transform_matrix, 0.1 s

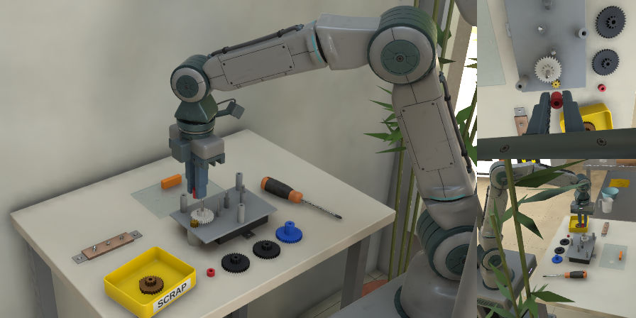R 429 302 974, -1 0 -100, -100 -5 1, 15. Camera -422 875 1617, 68 -54 -49, -61 -79 2
matrix: 0.045 -0.999 -0.009 0.429 -0.999 -0.045 0.001 0.302 -0.002 0.009 -1.000 0.974; gripper: 0.015

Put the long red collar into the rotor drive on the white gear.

matrix: 0.046 -0.999 -0.007 0.441 -0.999 -0.046 0.001 0.283 -0.002 0.007 -1.000 0.963; gripper: 0.000
